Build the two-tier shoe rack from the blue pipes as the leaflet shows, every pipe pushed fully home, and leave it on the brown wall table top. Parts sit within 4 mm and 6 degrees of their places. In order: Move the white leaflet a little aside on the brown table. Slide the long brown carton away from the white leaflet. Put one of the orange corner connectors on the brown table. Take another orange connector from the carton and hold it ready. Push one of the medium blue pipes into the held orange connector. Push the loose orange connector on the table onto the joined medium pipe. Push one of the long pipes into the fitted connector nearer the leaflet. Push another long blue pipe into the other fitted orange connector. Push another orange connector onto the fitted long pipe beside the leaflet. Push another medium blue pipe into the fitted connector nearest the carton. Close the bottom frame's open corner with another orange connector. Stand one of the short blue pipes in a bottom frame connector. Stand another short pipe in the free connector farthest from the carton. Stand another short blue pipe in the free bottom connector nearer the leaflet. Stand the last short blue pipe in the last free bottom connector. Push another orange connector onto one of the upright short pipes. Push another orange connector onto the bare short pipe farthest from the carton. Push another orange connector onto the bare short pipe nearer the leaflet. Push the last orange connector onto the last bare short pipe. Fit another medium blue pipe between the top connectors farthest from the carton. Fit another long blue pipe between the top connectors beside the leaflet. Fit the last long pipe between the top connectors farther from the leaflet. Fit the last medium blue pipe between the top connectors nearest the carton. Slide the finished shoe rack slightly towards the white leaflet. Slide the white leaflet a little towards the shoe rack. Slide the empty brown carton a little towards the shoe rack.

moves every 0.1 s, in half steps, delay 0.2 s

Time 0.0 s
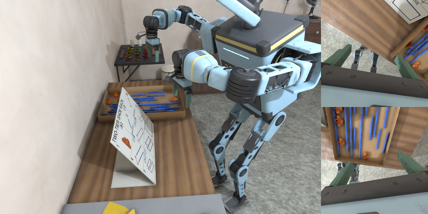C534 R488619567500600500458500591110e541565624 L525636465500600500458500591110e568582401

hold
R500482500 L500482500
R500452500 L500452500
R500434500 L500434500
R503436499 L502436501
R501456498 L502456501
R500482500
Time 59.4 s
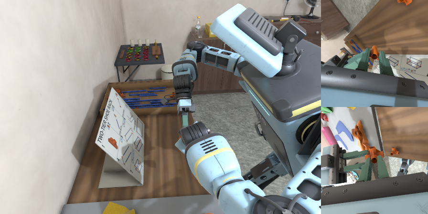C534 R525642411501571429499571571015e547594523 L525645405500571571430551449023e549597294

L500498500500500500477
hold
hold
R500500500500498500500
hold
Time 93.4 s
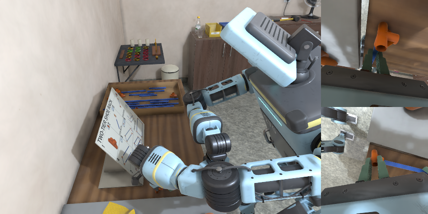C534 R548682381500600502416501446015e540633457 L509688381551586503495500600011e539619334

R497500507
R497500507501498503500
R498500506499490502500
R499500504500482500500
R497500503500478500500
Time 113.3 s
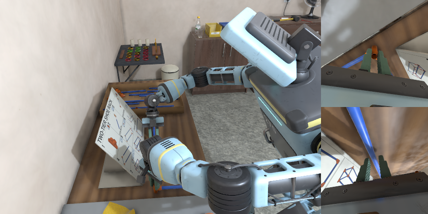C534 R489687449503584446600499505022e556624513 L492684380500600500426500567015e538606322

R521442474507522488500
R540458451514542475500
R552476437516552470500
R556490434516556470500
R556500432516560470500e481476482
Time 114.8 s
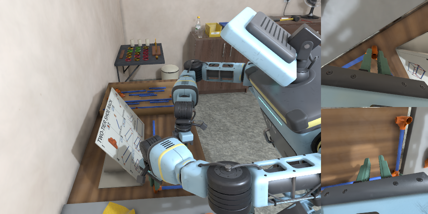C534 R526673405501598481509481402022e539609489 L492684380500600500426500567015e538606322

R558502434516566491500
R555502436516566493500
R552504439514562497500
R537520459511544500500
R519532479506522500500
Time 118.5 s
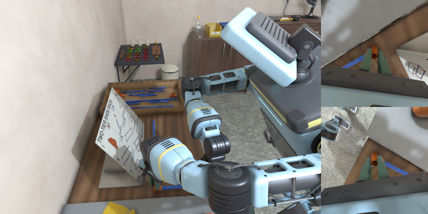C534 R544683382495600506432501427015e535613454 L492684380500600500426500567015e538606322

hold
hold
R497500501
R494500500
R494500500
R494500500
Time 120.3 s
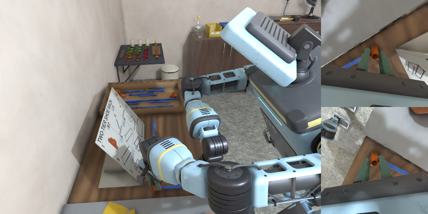C534 R543682382495600506432501427023e535612454 L491683380500600500426500567023e538605322

R471482564499490504500 L500472500
R460492581500488504500 L500484500
R455498590502486507500e507480588
R454498591501486509500e513478595
R455498594499486508500e521486596
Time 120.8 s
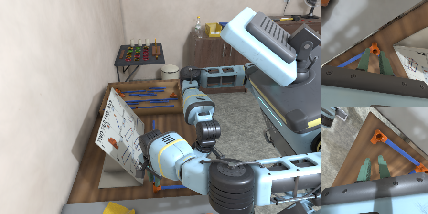C534 R536676397490599505438498422019e534608468 L491677380500600500426500567023e538602321

R455500594500486506500e526488594
R455498594502486507500e531488587
R456498592503486508500e535490582
R456498592503486510500e541490582 L500498500
R455500594501486509500e546492580
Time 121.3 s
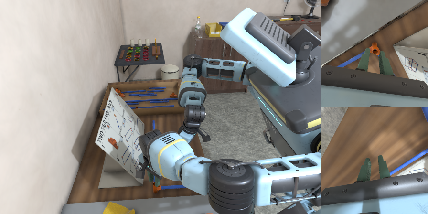C534 R522676425482598503451494413019e543603498 L491677380500600500426500567023e538602321

R455500594502486507500e548492575
R455498594502486507500e551498567
R453496593503488510500e553496563
R455498594503488510500e550496554
R456500592503486508500e547498546
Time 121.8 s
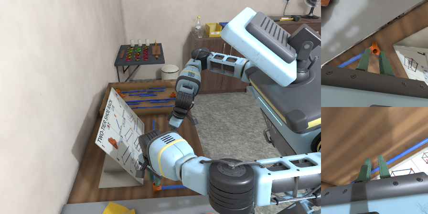C534 R511675449475597501463492408019e554602514 L491677380500600500426500567023e538602321

R453498593503486508500
R455498594503486510500
R456498592503488510500
R456498592503488510500
R456498592505486508500e529498520
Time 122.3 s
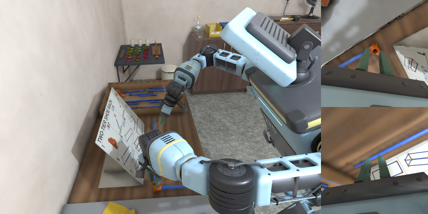C534 R497675477466594500477492403019e569602529 L492677380500600500426500567023e538602321

R455498594505486508500e526498516
R455496594505488510500e519500512
R455498594505488508500
R455498594505486508500
R455500594505486508500
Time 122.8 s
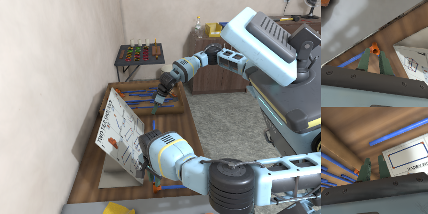C534 R486675500460591499488494401019e575602533 L491677380500600500426500567023e538602321

R455498594505488510500
R456498590505488510500
R460500587505488508500
R463506578505490508500
R474524550504494506500
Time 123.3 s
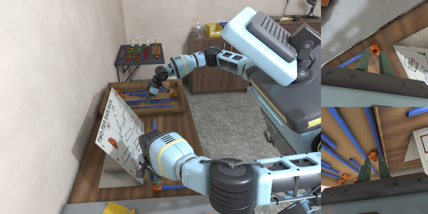C534 R473675528452588497502498400019e574606532 L492677380500600500426500567023e538602321

R489538522
R497526503502498501500
hold
R500500500
hold
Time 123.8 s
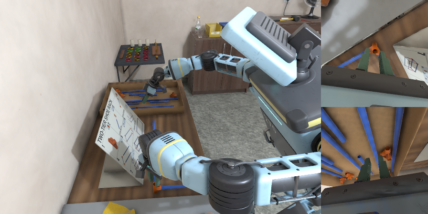C534 R469680535450587497506499400019e570610529 L491677380500600500426500567023e538602321

R500504500
R503524497
R506542496502502501500
R505542498
R503534499
R500530500
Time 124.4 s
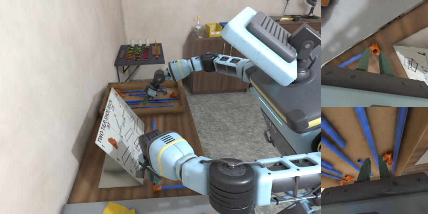C534 R470686535450587498505501400019e570612529 L491677380500600500426500567023e538602321

R500526500e488506493
R500516500
R500510500500500500480
hold
hold
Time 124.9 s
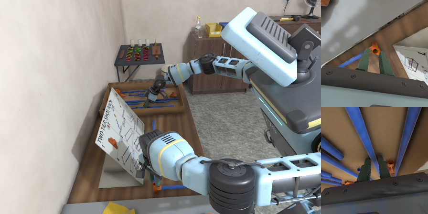C534 R470692535449586498505500400019e569614527 L492677380500600500426500567023e538602321

hold
hold
hold
R502490501
R502470501
R500452500
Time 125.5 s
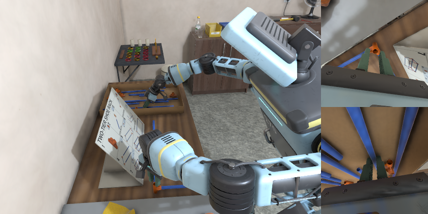C534 R470691534449586498505500400011e569614527 L492677380500600500426500567023e538602321

R500446500
R500446500
R500446500
R500446500
R500452500
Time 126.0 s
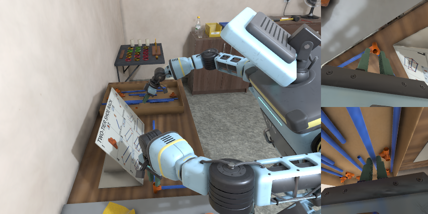C534 R470679535450586498504500400011e571608530 L491677380500600500426500567023e538602321

R500472500
hold
hold
hold
B496502500
B486508500
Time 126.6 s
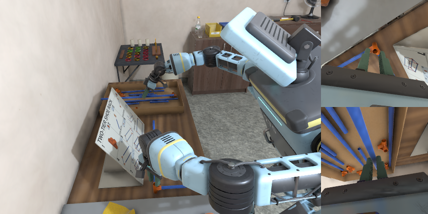C534 R470670535450586498505500400011e573605532 L491677380500600500426500567023e538602321

R503496499 B472515500
B462521500
B460522501
B467519501
B481511500
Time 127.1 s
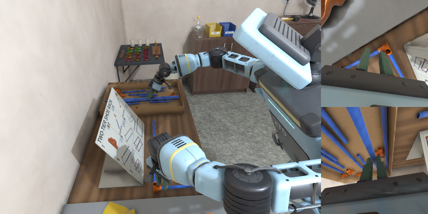C534 R481671529450587498505500400011e584605526 L502677374500600500426500567023e549602316

hold
hold
hold
hold
hold
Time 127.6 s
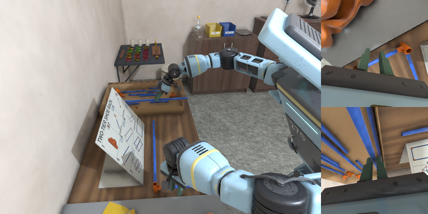C534 R490671524450587498505500400011e593605521 L511677369500600500426500567023e558602310

hold
hold
hold
hold
R500470500
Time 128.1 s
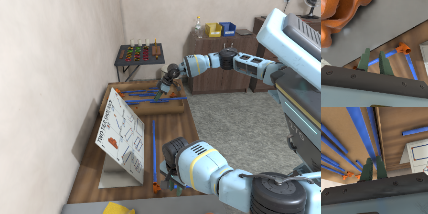C534 R490670524450586498505500400011e593605521 L511677369500600500426500567023e558602310

R500438500
R501414498
R501402498
R500396500
R502398501
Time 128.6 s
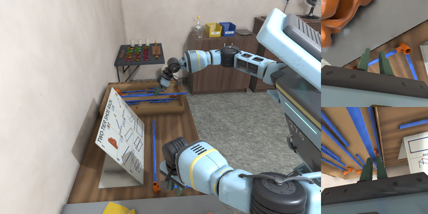C534 R490656524450586498505501400011e595600522 L512677369500600500426500567023e558602310

R507398494501496498500
R514402486501492498500e505464498
R534416468502482494500e518468505
R557436451504470491500e527482513
R573464440504462491500e540492520
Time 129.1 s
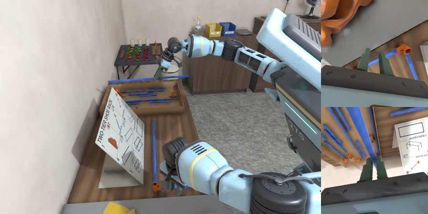C534 R493628522451587497509501400011e597591522 L512677369500600500426500567023e558602310

R580486432504458491500
R583498429502456490500
R584502427499454491500
R584504427498454493500
R584502427498454495500
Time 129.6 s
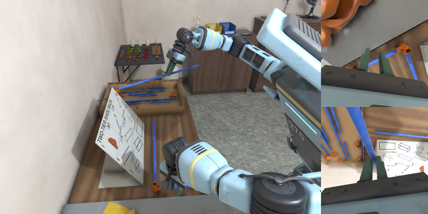C534 R514621504462591483545503411011e609592528 L512677369500600500426500567023e558602310

R585502426497454497500
R585502426496454499500
R586502428494454498500
R584500427494454500500 L504500501500496500500
R584502427491454501500 L519496507500472500500
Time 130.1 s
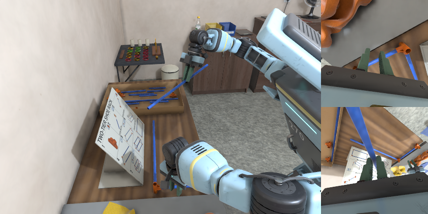C534 R537621485475591468578500438011e619596531 L512677369500600500426500567023e558602310

R584508427490456503500 L535494516500448500500
R580524432490460505500 L544492519500436500500
R570544441490464505500 L547492518500432500500
R551572457493474502500 L544492519500432500500
R530592473496484500500 L544494519501432498500
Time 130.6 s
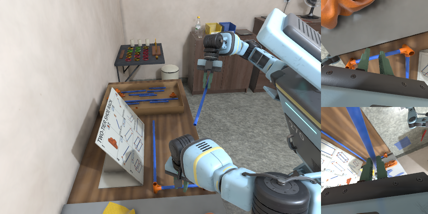C534 R559624466488588455597500474011e627600533 L520676372500600500405500533023e559599308

R513602488497492501500 L546494520501432498500e500478504
R505604498 L546492520500432500500e501480503
R502604501 L545490522500432500500e500486504
R499604502 L546494520501430498500e500488504
R499604502 L546496520500432500500e500482511
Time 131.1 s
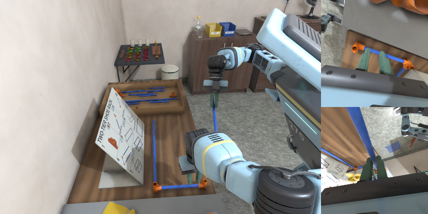C534 R565650461493587451599500485011e632604533 L532674378500600500405500469023e559595309

R500602500 L543502517500436500500
R500592500 L530520512501456498500
R499580502 L514534508501478498500
R499568502 L506528502500492500500
R502552501e477502498
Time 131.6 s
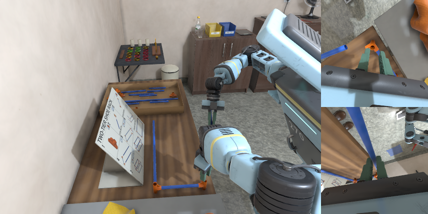C534 R565678461493586450599500485011e627607533 L543676382500600500434500425023e559595311

R500528500 L500500500500500500500
hold
hold
hold
hold
